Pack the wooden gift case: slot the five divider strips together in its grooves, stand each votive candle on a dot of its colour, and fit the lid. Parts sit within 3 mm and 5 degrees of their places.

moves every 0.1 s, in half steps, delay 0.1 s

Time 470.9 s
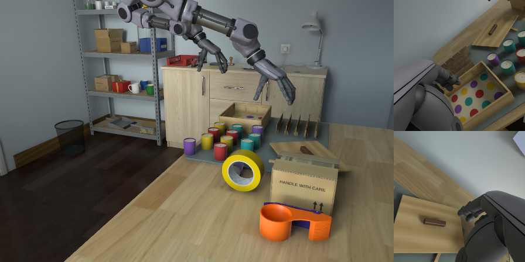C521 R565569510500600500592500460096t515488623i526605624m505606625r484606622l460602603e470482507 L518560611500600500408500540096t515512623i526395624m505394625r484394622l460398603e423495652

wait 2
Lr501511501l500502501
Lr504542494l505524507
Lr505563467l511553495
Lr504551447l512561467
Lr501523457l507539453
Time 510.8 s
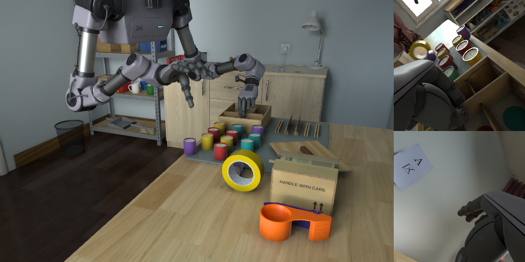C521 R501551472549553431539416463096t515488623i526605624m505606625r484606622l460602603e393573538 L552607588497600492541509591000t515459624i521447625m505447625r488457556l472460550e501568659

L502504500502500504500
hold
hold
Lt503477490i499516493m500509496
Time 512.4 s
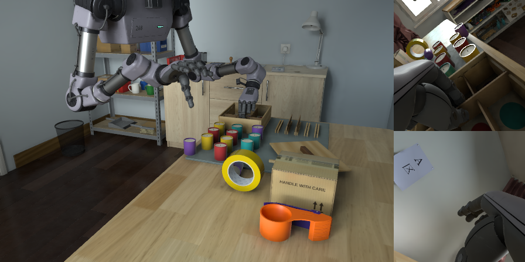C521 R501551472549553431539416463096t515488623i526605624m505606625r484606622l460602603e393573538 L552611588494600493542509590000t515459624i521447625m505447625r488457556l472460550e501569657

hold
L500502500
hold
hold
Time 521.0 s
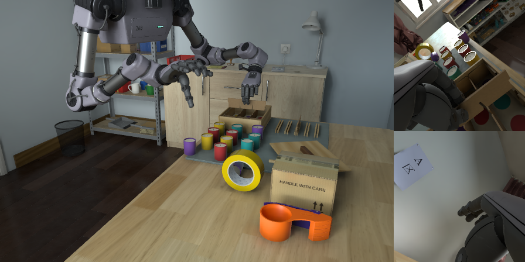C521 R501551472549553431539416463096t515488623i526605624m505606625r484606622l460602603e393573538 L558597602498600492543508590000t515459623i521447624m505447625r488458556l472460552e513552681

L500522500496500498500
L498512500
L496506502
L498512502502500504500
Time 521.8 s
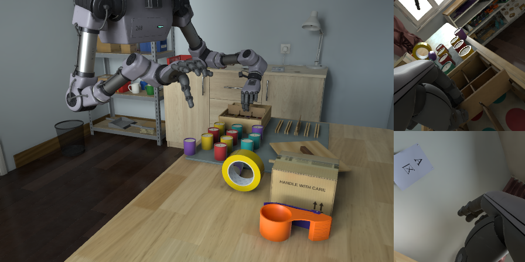C521 R501551472549553431539416463096t515488623i526605624m505606625r484606622l460602603e393573538 L558604602497599490544511589000t515459623i521447624m505447625r488458556l472460552e510556677

hold
L500502500
L498504500
hold
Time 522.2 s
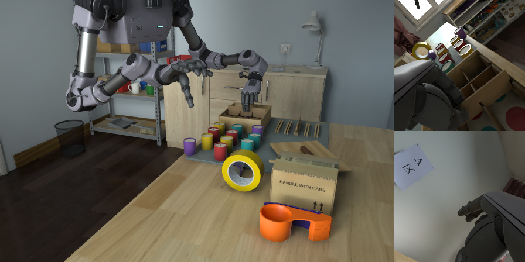C521 R501551472549553431540416463096t515488623i526605624m505606625r484606622l460602603e393573538 L558605602497599490544510589000t515459623i521447624m505447625r488458556l472460552e510556677

hold
hold
L500504500500500498500
L500508500498502496500
L498512500
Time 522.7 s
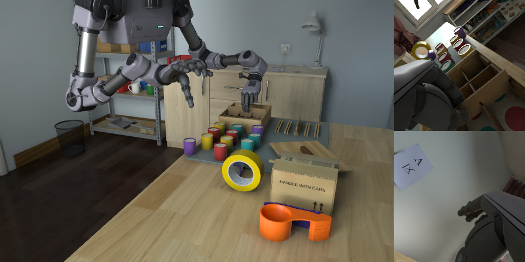C521 R501551472549553431539416463096t515488623i526605624m505606625r484606622l460602603e393573538 L558606602498599490544510589000t515459623i521447624m505447625r488458556l472460552e509556677

L498512500500500498500
hold
L498502500
hold
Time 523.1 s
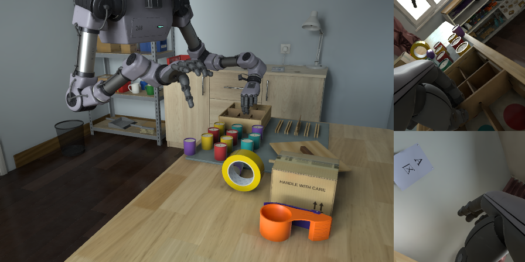C521 R501551472549553431540416463096t515488623i526605624m505606625r484606622l460602603e393573538 L558608602499599489544510589000t515459623i521447624m505447625r488458556l472460552e508557676

L500502502500500502500
L500504500500500504500
L502504500502500504500t504479491m500512493r500499500l500499499
hold
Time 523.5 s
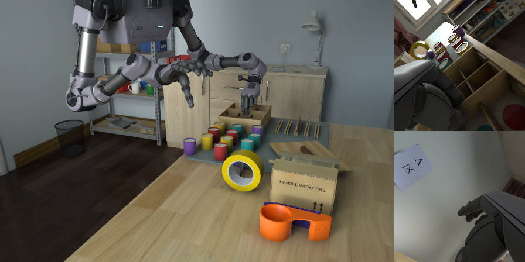C521 R501551472549553431539416463096t515488623i526605624m505606625r484606622l460602603e393573538 L558608602498599489544510589000t515459623i521447624m505448625r488458556l472460551e508558676

hold
hold
L500502498
hold
L498504498
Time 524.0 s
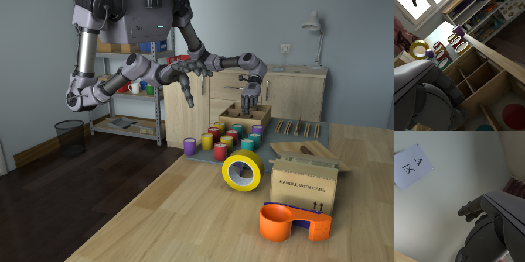C521 R501551472549553431539416463096t515488623i526605624m505606625r484606622l460602603e393573538 L558608602497599490544510589000t515459623i521447624m505448625r488457556l472460551e508558674

L500508500
L500510500
L500510500
L500510500
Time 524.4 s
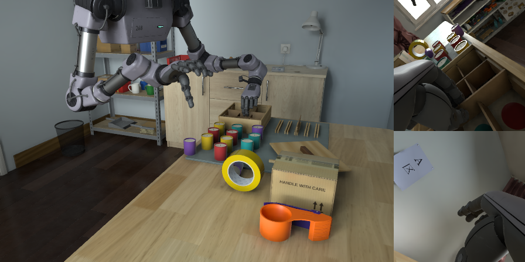C521 R501551472549553431540416463096t515488623i526605624m505606625r484606622l460602603e393573538 L558610602497599490544510589000t515460623i521447624m505448625r488457556l472460551e508559674

L500510500
L500510500
L498510500
L498508500
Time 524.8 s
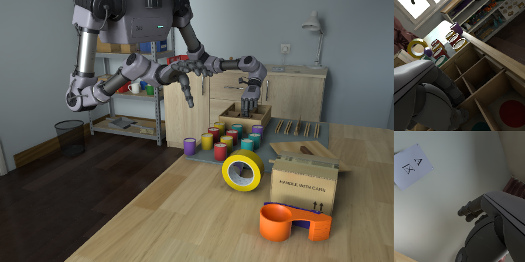C521 R501551472549553431539416463096t515488623i526605624m505606625r484606622l460602603e393573538 L558612602497599490544510589000t515459623i521447624m505448625r488457556l472460551e507560672

hold
L500502500
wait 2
Lt501489496i500506498m500506497
Lt500499500i500501500m500501500
Lt500501500i500499500m500499500
hold
Lt500500499i500499499m500499499
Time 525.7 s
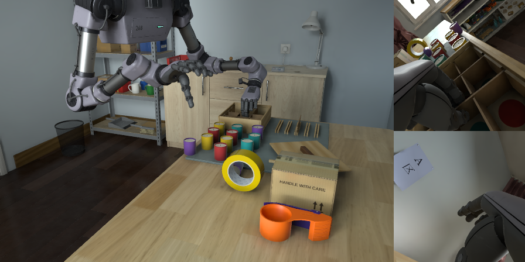C521 R501551472549553431539416463096t515488623i526605624m505606625r484606622l460602603e393573538 L558613602497599490544510589001t515461624i521445625m505446625r488457556l472460551e507560672

Lt500501500i500499500m500499500
Lt500505500i501495500m500495500
Lt500508500i501493500m500492500r500502504l500501504
Lt500506500i501494500m500493500r500503506
Lt500503501i500497501r500502508l500501504
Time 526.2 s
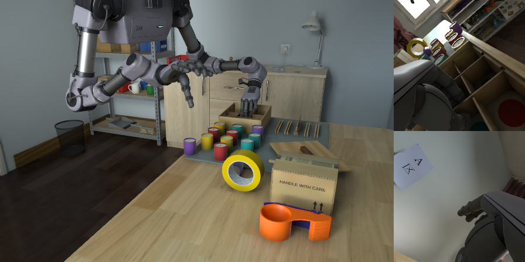C521 R501551472549553431540416463096t515488623i526605624m505606625r484606622l460602603e393573538 L558613602497599490544510589012t515467624i522440624m505440625r488458558l472460553e507560672

L500482500l500501504
L500452500r500500504l500501504
L508428498502494500500l500501504
L520418492502482500500l500501502
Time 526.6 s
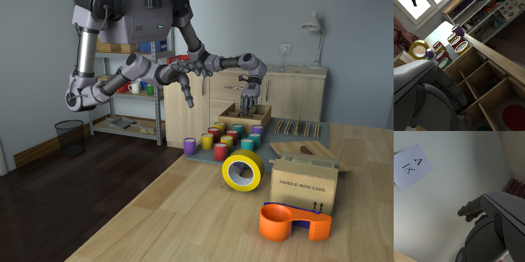C521 R501551472549553431540416463096t515488623i526605624m505606625r484606622l460602603e393573538 L558607602497600491544510589016t515469625i522438625m505438625r489460565l473462558e508558674

L536434484502466500500l500501501
L552466478502452502500
L562492472502442502500
L564504470502440502500
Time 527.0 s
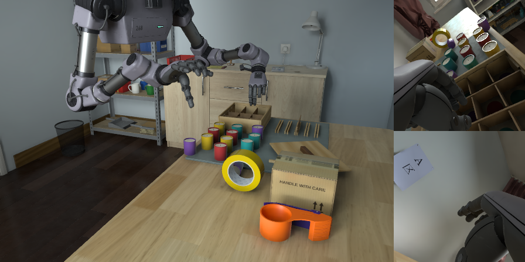C521 R501551473549553431539416463096t515488623i526605624m505606625r484606622l460602603e393573538 L566596598499600492519508598016t515469625i522438625m505438625r489460566l473462559e513553679

L564504470502440502500
L566504472504440502500
L566504472504438500500
L564504472504440500500
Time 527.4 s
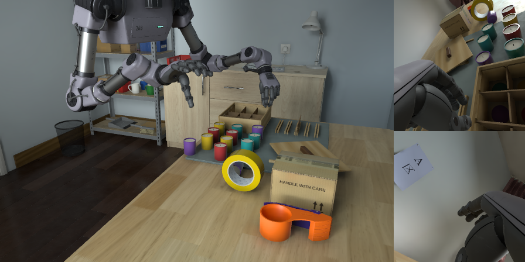C521 R501551472549553431539416463096t515488623i526605624m505606625r484606622l460602603e393573538 L579596593499600494477506597016t515469625i522438625m505438625r489460566l473463559e511561668

L566506470504438500500
L566504472504440500500
L566504472506440500500
L564504472506438502500
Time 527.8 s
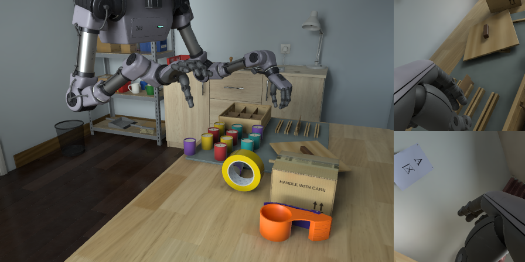C521 R501551472549553431539416463096t515488623i526605624m505606625r484606622l460602603e393573538 L593597587500600496438504579016t515469625i522438625m505438625r489460566l473463559e511568650

L566512470506440502500
L570522468506440500500
L562534472504452500500
L546546476504470500500
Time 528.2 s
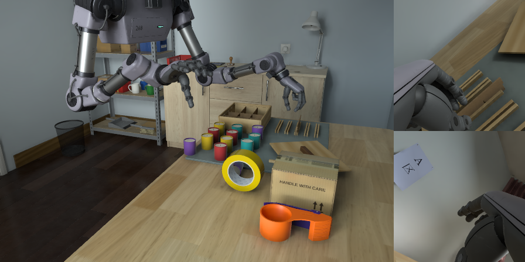C521 R501551472549553431539416463096t515488623i526605624m505606625r484606622l460602603e393573538 L607600581500600499411500546016t515469625i522438625m505438625r489460566l473463559e514569629

L528546488
L512528494502496498500
hold
hold
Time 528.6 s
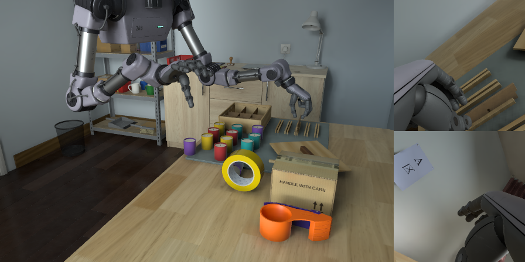C521 R501551472549553431539416463096t515488623i526605624m505606625r484606622l460602603e393573538 L612606579499600500408500538016t515469625i522438625m505438625r489460566l473463559e516567621

hold
hold
L502516500
L504532500
L502540500
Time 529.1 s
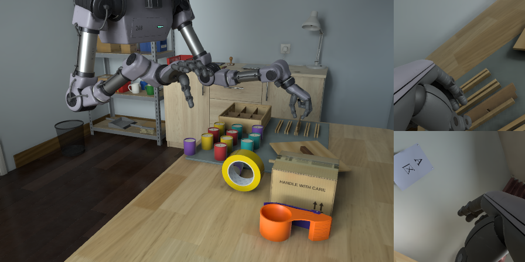C521 R501551472549553431539416463096t515488623i526605624m505606625r484606622l460602603e393573538 L612607579500600500408500538016t515469625i522438625m505438625r489460566l473463559e516567621

L502532500
L500520500
hold
hold
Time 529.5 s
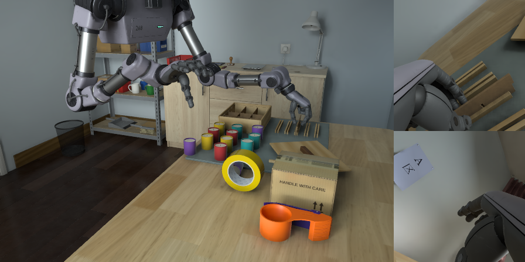C521 R501551472549553431540416463096t515488623i526605624m505606625r484606622l460602603e393573538 L613614579500600500408500538016t515469625i522438625m505438625r489460566l473463559e516567620

hold
Lt500496500i500504500m500503501
Lt500494500i499505500m500504501
Lt500494500i499506500m500505500
Lt500494500i499506500m500506500
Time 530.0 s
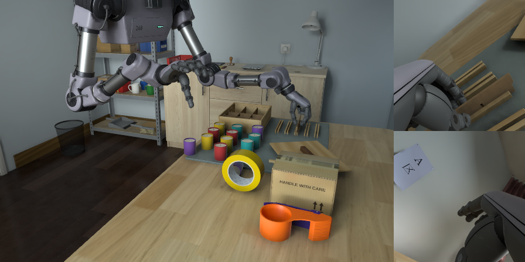C521 R501551472549553431540416463096t515488623i526605624m505606625r484606622l460602603e393573538 L612614579500600500408500538009t515465625i521442626m505441626r489460566l473463559e516567620

Lt500495500i499506500m500506500
Lt500495500i500505500m500505500
L500484500t501494498i500503498m500502498
L500454500t502484494i499507496m500505496r500500498l500500498
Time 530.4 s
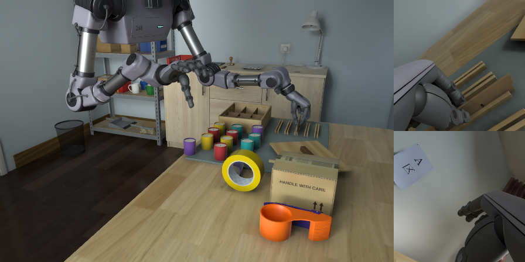C521 R501551472549553431539416463096t515488623i526605624m505606625r484606622l460602603e393573538 L612614579500600500408500538000t515461625i521446626m505446626r489460566l473463559e516567620

L500424502500502500500t503475489i499512494m500509494r500500497
L496402504500504500500t503474488i499514494m500511494l500500497
L482416514500518500500t503476489r500500497
L460446528498540500500r500500497l500500498
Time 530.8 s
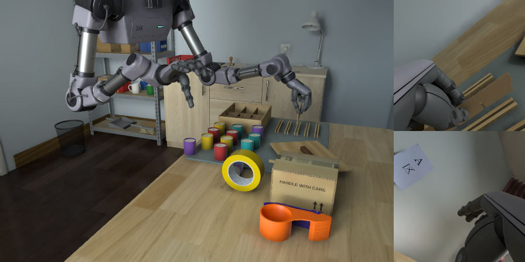C521 R501551472549553431539416463096t515488623i526605624m505606625r484606622l460602603e393573538 L612601579500600500408500539000t515458624i521446625m505446625r489460563l473463557e517567622

L444480542498554500500l500500498
L438494548496562500500r500500497l500500498
L440500546496562502500
L442502544496562502500r500499497l500499498
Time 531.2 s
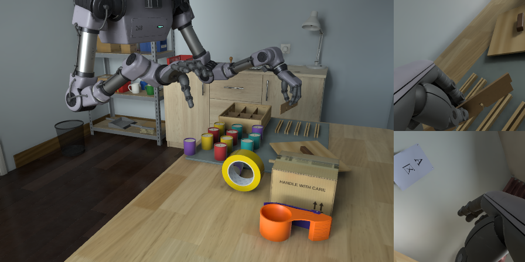C521 R501551472549553431540416463096t515488623i526605624m505606625r484606622l460602603e393573538 L601593587501600498430502571000t515458624i521446625m505446625r489460559l473463554e516568639

L440504544496560500500
L438504546496560500500
L440504546496560502500i499515494r500499499l500499498
L440502546496562502500
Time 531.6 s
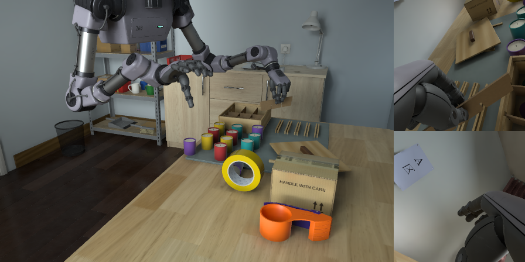C521 R501551472549553431540416463096t515488623i526605624m505606625r484606622l460602603e393573538 L589594596501600497465503594000t515458624i521446625m505446625r488459557l473462553e516561663

L442502546496560500500
L440502546496562500500
L440504546496562502500
L442502546496560502500
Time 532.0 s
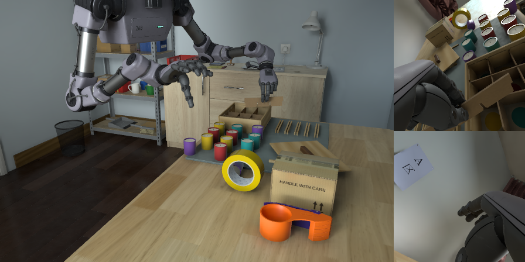C521 R501551472549553431540416463096t515488623i526605624m505606625r484606622l460602603e393573538 L576594605500600495508505600000t515459624i521446626m505446625r488458556l472461551e518548681

L442506544496552502500
L444510544498540502500
L456510532498526502500
L478506518
